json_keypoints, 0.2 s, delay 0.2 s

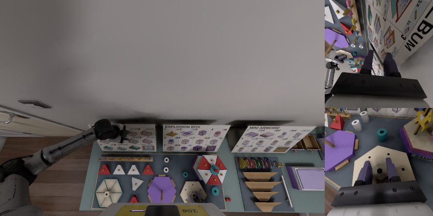R -37 -210 51, 77 44 -47, 49 -87 0, 36. L 319 217 280, -3 -30 -95, 100 -9 0, 28. Base. Head 0 69. Camera 216 0 994, 36 0 -93, 0 -100 0
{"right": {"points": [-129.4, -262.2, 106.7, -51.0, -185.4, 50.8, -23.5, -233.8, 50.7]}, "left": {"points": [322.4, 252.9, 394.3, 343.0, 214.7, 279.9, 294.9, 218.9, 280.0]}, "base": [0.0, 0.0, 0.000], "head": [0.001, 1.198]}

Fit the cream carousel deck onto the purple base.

{"right": {"points": [-129.2, -259.1, 160.3, -42.0, -197.7, 104.3, -32.0, -215.3, 104.3]}, "left": {"points": [322.4, 252.7, 394.3, 342.9, 214.4, 279.8, 294.8, 218.7, 280.0]}, "base": [0.0, -0.2, 0.000]}
